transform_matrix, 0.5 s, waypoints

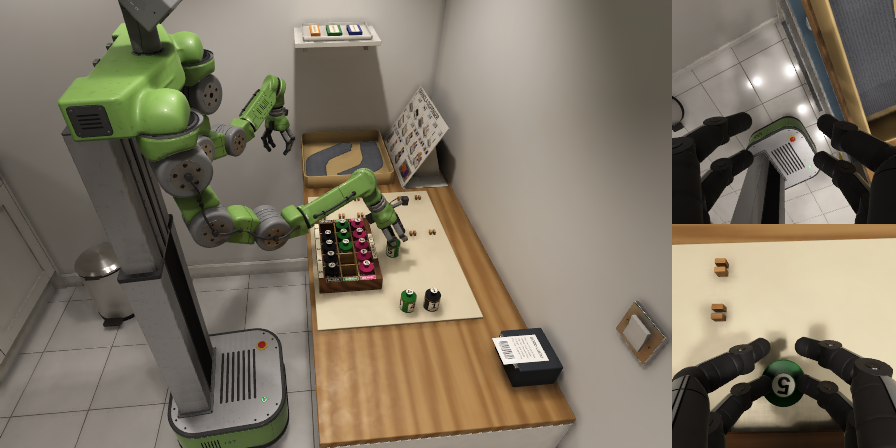R 654 -28 86, 50 -4 -87, -8 -100 0, 20, tips 18 -18 146, 18 17 145, -18 18 146, -18 -18 145. L 309 524 137, 0 -1 -100, 85 -52 0, 54, tips 18 35 147, 18 -35 146, -18 -35 146, -18 35 147. Base. Camera 277 -1020 992, 13 76 -63, 99 -17 0
right matrix: 0.862 -0.076 0.500 0.654 -0.066 -0.997 -0.038 -0.028 0.502 0.000 -0.865 0.086; gripper: 0.020; thumb: 0.018 -0.018 0.146; index: 0.018 0.017 0.145; middle: -0.018 0.018 0.146; ring: -0.018 -0.018 0.145
left matrix: 0.522 0.853 -0.002 0.309 0.853 -0.522 -0.006 0.524 -0.006 0.001 -1.000 0.137; gripper: 0.054; thumb: 0.018 0.035 0.147; index: 0.018 -0.035 0.146; middle: -0.018 -0.035 0.146; ring: -0.018 0.035 0.147
base: 0.000 0.000 0.000

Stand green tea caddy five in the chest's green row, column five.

right matrix: 0.862 -0.094 0.498 0.654 -0.081 -0.996 -0.047 -0.029 0.500 0.000 -0.866 0.098; gripper: 0.010; thumb: 0.018 -0.014 0.145; index: 0.018 0.011 0.144; middle: -0.018 0.011 0.144; ring: -0.018 -0.012 0.144
left thumb: 0.018 0.034 0.147; ring: -0.018 0.035 0.146
base: 0.000 0.000 0.001
